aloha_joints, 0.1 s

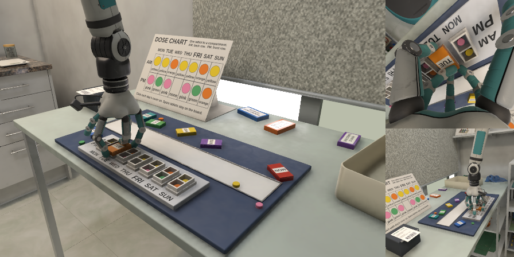R joints -21 49 117 2 13 12, 460 161 46, 1 1 -100, 99 13 1, 51, tips 0 -51 148, 111 -36 130, 15 21 147, -13 21 148, 7 3 132. Torso joints 895. Base. Camera 151 -470 383, 61 69 -40, 75 -66 -1
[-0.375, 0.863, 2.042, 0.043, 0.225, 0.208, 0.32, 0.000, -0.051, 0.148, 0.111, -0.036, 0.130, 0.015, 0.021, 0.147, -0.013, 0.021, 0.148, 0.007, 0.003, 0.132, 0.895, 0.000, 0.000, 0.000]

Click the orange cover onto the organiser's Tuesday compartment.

[-0.374, 0.858, 2.042, 0.043, 0.225, 0.206, 0.23, 0.000, -0.051, 0.146, 0.111, -0.036, 0.129, 0.011, 0.015, 0.147, -0.015, 0.016, 0.146, 0.005, 0.000, 0.136, 0.895, 0.000, 0.000, 0.000]
